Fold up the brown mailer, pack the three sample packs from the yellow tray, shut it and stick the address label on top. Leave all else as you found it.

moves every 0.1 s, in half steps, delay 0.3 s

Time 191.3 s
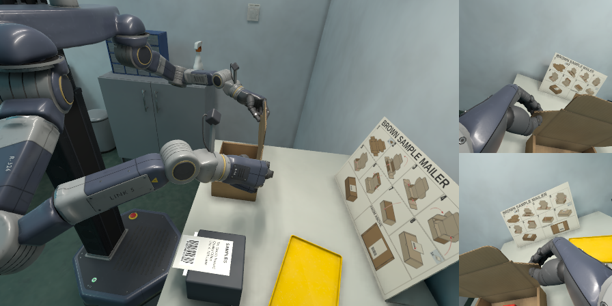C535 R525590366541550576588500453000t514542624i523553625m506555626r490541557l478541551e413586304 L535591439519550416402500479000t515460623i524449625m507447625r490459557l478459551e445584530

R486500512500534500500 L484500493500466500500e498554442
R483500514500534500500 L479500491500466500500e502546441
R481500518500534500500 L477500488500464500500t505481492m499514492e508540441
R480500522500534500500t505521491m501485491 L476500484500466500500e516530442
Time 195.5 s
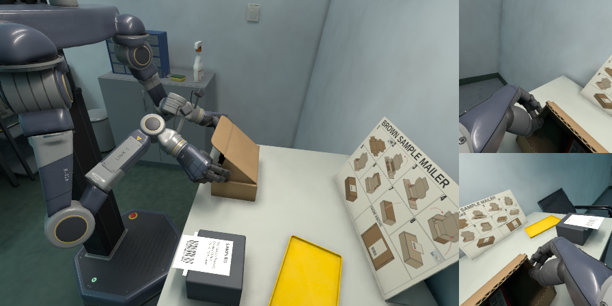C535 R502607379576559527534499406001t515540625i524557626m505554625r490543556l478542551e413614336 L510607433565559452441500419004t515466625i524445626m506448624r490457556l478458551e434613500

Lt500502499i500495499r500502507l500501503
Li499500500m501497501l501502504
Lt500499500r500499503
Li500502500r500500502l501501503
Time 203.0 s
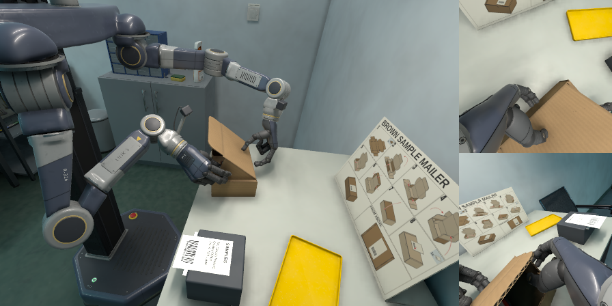C535 R501608379574560529536500407018t515530625i524564626m506564625r490540566l479539560e412613335 L526612409427564478432431526056t515488624i524417625m507417626r490460566l479461560e491553483

R425472495496498501500 Lt499500500
R442472502489494499500 Lt499501500
R462474511483490499500
R480478517476486499500
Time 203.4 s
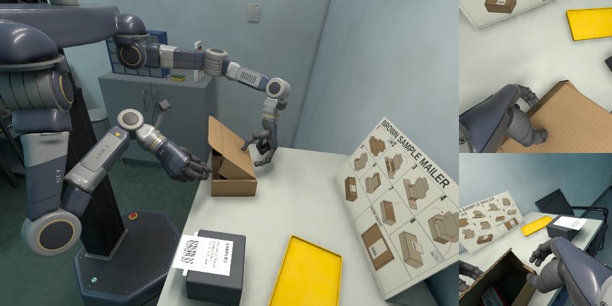C535 R486604378574560529537499407020t515529625i524564626m506564625r490540566l479539560e409609327 L526611409427564478432431526056t515488624i524417625m507417626r490460566l479461560e491553483

R491478523472482498500
R497478524469482497500
R497478524469482497500e526508518
R495480522471482496500e511512519
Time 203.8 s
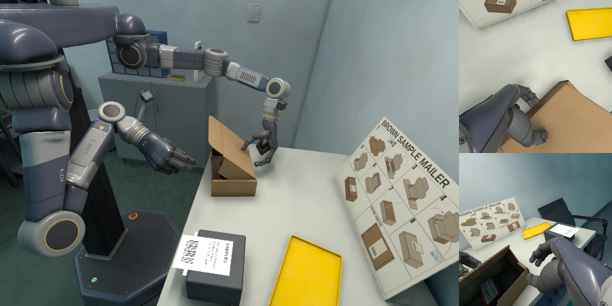C535 R477598380573563526543488411021t515529625i524564626m506564625r490540566l479539560e413607325 L526611409427564478432431526057t515489624i524417625m507417626r490460566l479461560e491553483

R497478521469482495500e506512516
R497478521469482495500
R497478524471482496500
R497478524471482496500e510504515
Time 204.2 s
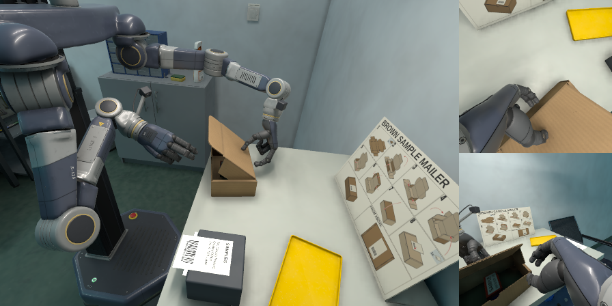C535 R477594384571567521554467423021t515529625i524564626m506564625r490540566l479539560e418609329 L526612409427564478432431526057t515489624i524417625m507417626r490460566l479461560e491553483

R497478524471482496500e496510517
R497480524471482496500e494510518
R497480524471482496500
R502482527471482496500 Lt500500499
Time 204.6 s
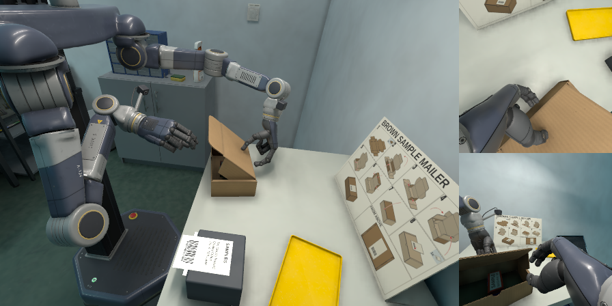C535 R476589389570570515562450440021t515529625i524564626m506564625r490540566l479539560e421611333 L526612409427564478432431526057t515489624i524417625m507417626r490460566l479461560e491553484

R506484532471482496500
R510486536469482497500
R514486541471482496500
R518488545471482496500 Lt500499501
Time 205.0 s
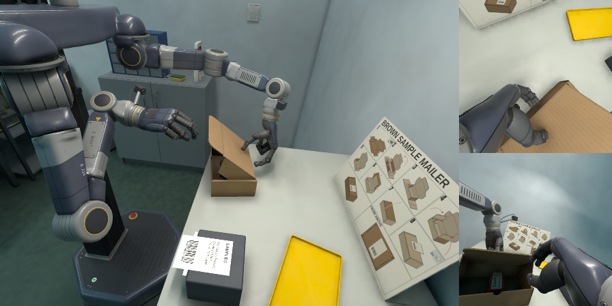C535 R477585394570571508568437462021t515529625i524564626m506564625r490540566l479539560e421613337 L526612409427564478432431526057t515490624i524417625m507417626r490460566l479461560e491554483

R518490545471482496500
R513494534478486495500
R504496515
R500496503499498498500
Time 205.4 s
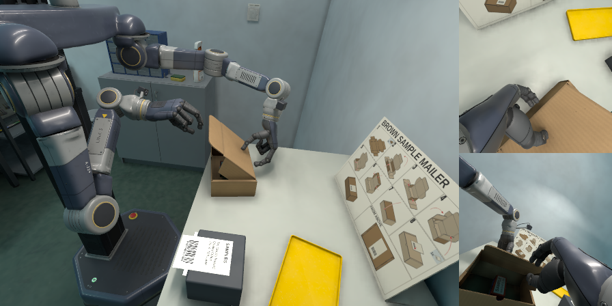C535 R480582403571571501570430487021t515529625i524564626m506564625r490540566l479539560e421616346 L526612409427564478432431526058t515490624i524417625m507417626r490460566l479461560e491554484

hold
hold
L496500501500498500500
L488500508500492500500t499499500
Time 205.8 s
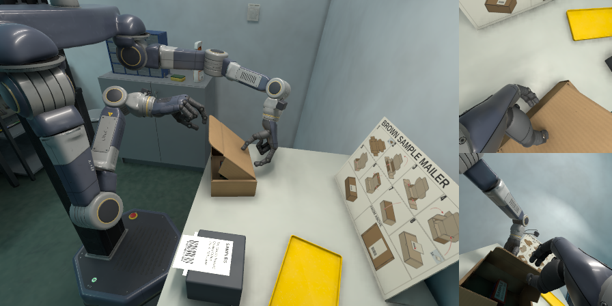C535 R482582407572569499569428499021t515529625i524564626m506564625r490540566l479539560e422616349 L526611409427564478432431526057t515490624i524417625m507417626r490460566l479461560e491553483

R497500500 L479500512500486500500
L483500511499490498500
hold
L497500500
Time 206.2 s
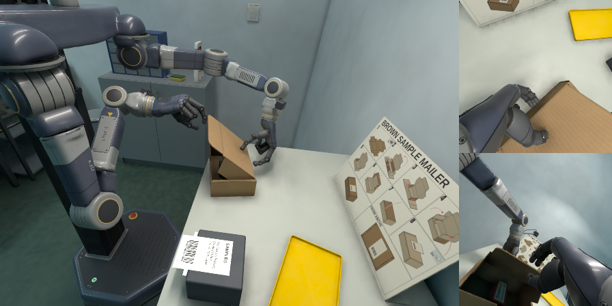C535 R482582407572569499569428499021t515529625i524564626m506564625r490540566l479539560e422616349 L525612410427564475431431523057t515490625i524417625m507417626r490460566l479461560e491554485

hold
R500500500500498500500 Lt499498500
R510506497502488499500e516478447
R516516491500480500500
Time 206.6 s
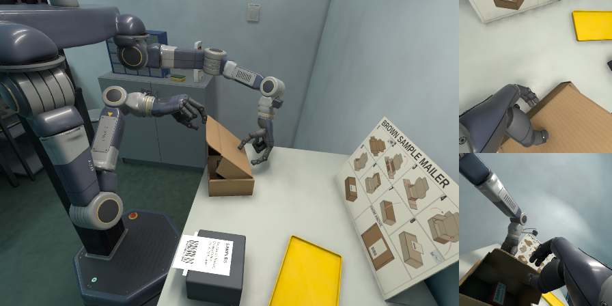C535 R482582407572569499569428499021t515529625i524564626m506564625r490540566l479539560e422616348 L524612411428564473431431521057t515490625i524417625m507417626r490460566l479461560e490554489

R511516488498486501500
hold
hold
R497500503
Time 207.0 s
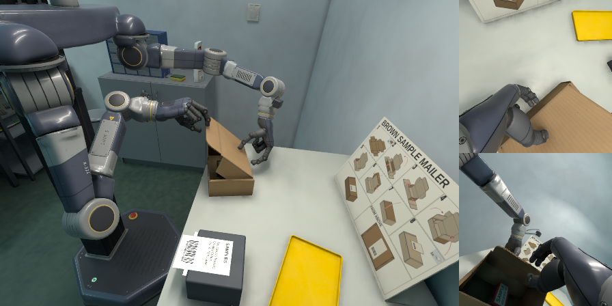C535 R485584406572569505569428506021t515529625i524564626m506564625r490540566l479539560e424612338 L524612410428564473431431521057t515490625i524417625m507417626r490460566l479461560e490554489

hold
hold
Rt500505500i500494500m500496500
Rt500506500i500493500m500495500
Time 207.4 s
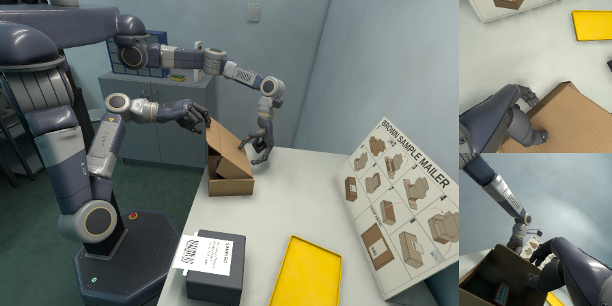C535 R485584406572569506569428506021t515529625i524564626m506564625r490540566l479539560e425610335 L524612411428564473431431522057t515489625i524417625m507417626r490460566l479461560e490554489

Rt500506500i500495500m500495500
Rt500505500i499500499m500495500
Rt500505500m500495500
Rt500505500m500500499 Lt500498499
Rt500505500m500501499
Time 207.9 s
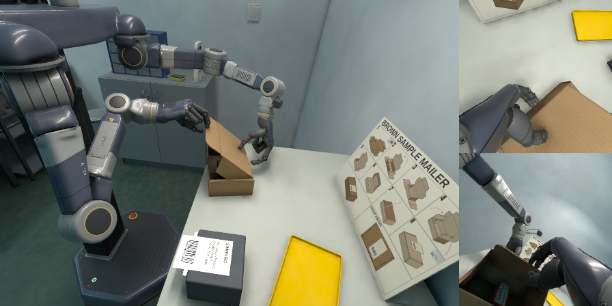C535 R485584406572569506569428506011t515534625i524560626m506560625r490540566l479539560e425610335 L524612410428564473431431522057t515490625i524417625m507417626r490460566l479461560e490554489

Rt500504499i500498500m500496499
Rt502517493i499491497m499488496r500500498l500500498
Rt504530483i497483493m499482491r500500497l500500497
Rt506538475i497480491m498477487r500500497
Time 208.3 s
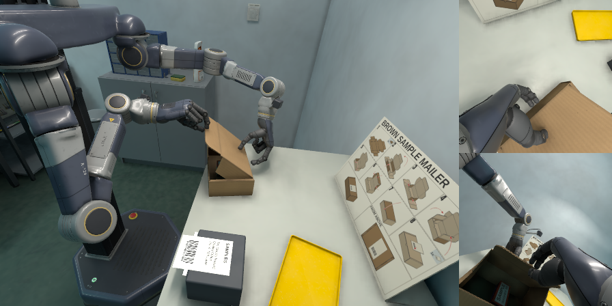C535 R485584406572569506569428506005t515540625i523561625m506559625r490540566l479539560e425610335 L524612410428564473431431522056t515488624i524417625m507417626r490460566l479461560e490554489

Rm496478487r500500497l501500497 Lt500500501
Rt505532479m495480489r500500497 Lt500501501
Rt505533477i492489494m497482489r500500497l501501498
Rr500500497l500500498 Lt500502500
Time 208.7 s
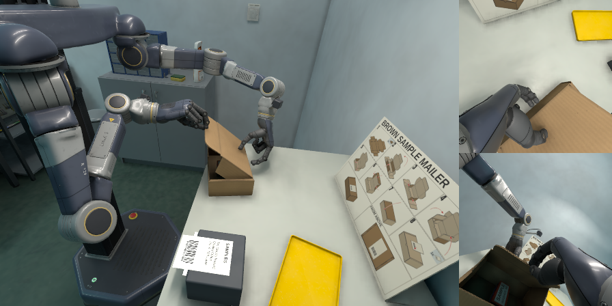C535 R485584406572569506569428506000t516549621i525554623m509554624r490540563l479539557e425610335 L524612410428564473430431521055t515488624i524417625m507417626r490460566l479461560e490554489

Ri494488494l500500498
R497506500r500501497l500500498 L491500502500498500500
R492512499500500497500 L488500505501496502500
R489514499 L484500506501496502500t499502500
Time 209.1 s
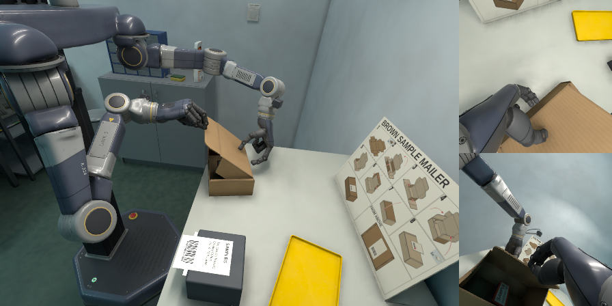C535 R485584406572569506569428506000t515548621i524552623m507553624r490540560l479540554e424611335 L524612410428564473430431522056t515488624i524417625m507417626r490460566l479461560e490554489

R489514499500500497500r499501499l500501499 L484500506500496500500
L487500503
R497504500
Rr500501499l500501499
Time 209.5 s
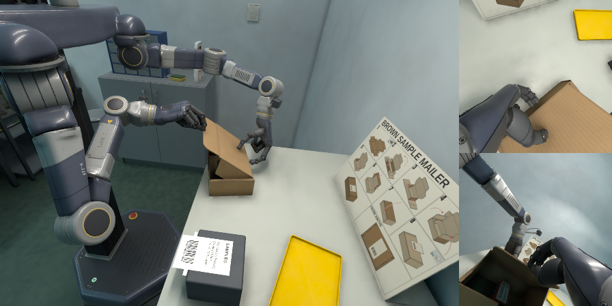C535 R483586406573568506568427506000t516548622i525551623m507553624r490541557l479540552e425609332 L522611411428564471431431520056t516489624i524417625m507417626r490460566l479461560e489554491

R500502500
R500504500
R494516500499498496500 Lt498502501
R487530498499498493500 L494502502500498497500
R489540499498498488500
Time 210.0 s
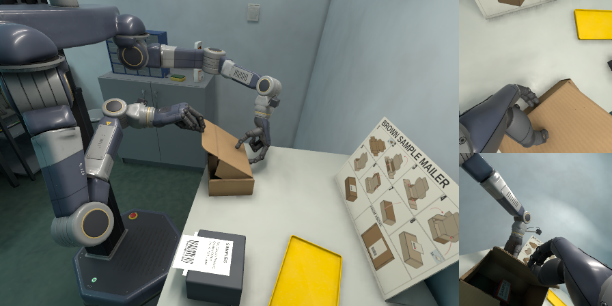C535 R482587406573568507567426505000t516548622i525551623m507553624r490542556l478541551e425608331 L521611411429563470430431519057t516489624i524417625m507417626r490460566l479461560e489554493

R494540500500500487500 L496498501500498500500t500501500
R499528498501500492500 Lt501494499i499504500m500505499r500500499l500500499
Lr500500498l500499498
R506508500 Lr500500497
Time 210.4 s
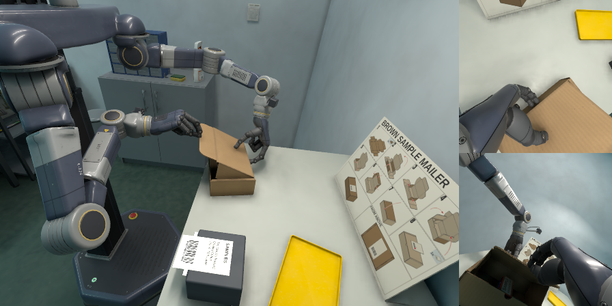C535 R480592405578562508562422506000t516548622i525551623m507553624r490542556l478541551e426603325 L521612412430565470429432518060t514491625i524417625m507416625r490460566l479461560e488554494

Lt500503500i500501500m500502500r500500501l500500501
R506506500497500500500 Lt500504500
R513508502 L494500500498502507500m499502500
R521512503499500496500 L497500500498504510500m499503500e504500486
R523518502499500493500 L494502500499504508500m499505500
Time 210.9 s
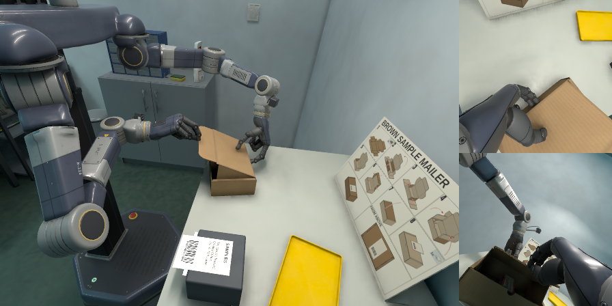C535 R480594405580560508560420505000t516548622i525551623m507553624r490542556l478541551e427601323 L521612412430565469429432517055t515486624i523417625m507415625r490460564l479461558e488554494

R518524500499500490500 L490504498499504508500
R516530500500500487500 L487504498i500505500m500508501
R513530500498500486500 L485504497500502506500i500507500m499510501
R513522500 Li500508500
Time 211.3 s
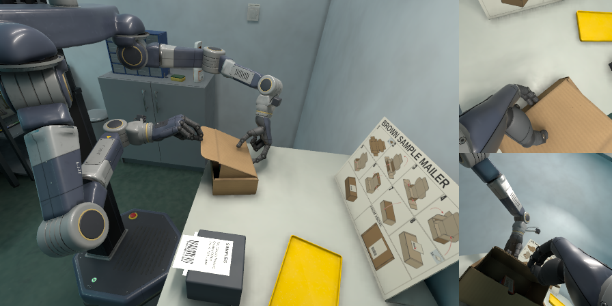C535 R481595406582557509557418505000t516548622i525551623m507553624r490542556l478541551e428601322 L523611412429563469431430518062t515489624i524413625m506412625r490460566l478461559e489553492

R513514500 Li500510500m499512500
Lm499513499
Li499511500m499514499
R513508500497500497500 Li499512500m499515499
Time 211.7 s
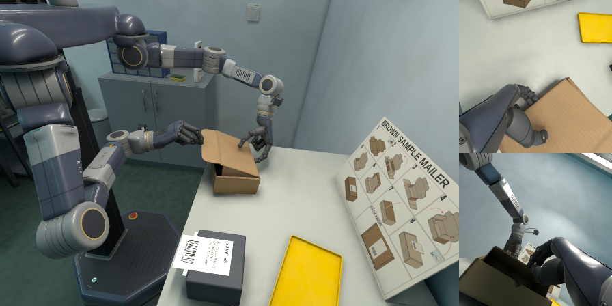C535 R482599406586550510550413505000t516547622i525551623m507552624r490542556l478541551e429599321 L524611413429563468431430518063t515490624i524412625m507411626r490460566l478461559e489553492

R513510500500502487500 Li499513500m499516499
R512510498501502476500 Li499513500m499517498
R512510498500502469500 Li499514500m499517498
R513510500501502467500 Lm499518498
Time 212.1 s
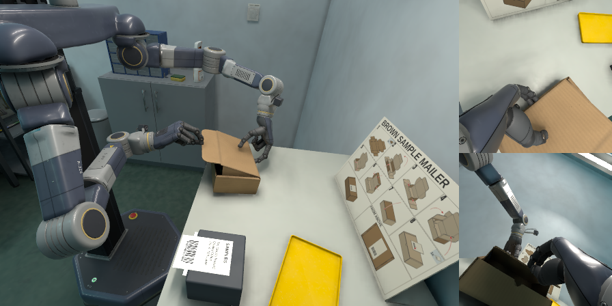C535 R482599406587548510548412505000t516547622i525551623m507552624r490542556l478541551e429599321 L524611413429563468430430518062t515490624i524413625m507412626r490460566l478461559e489553492

R513510500501502467500 Li499514499
R513510500501502467500e502510512 Li499515499m499518497
R514512498500502469500 Lm499518497
R516512500499500472500 Lm499518497
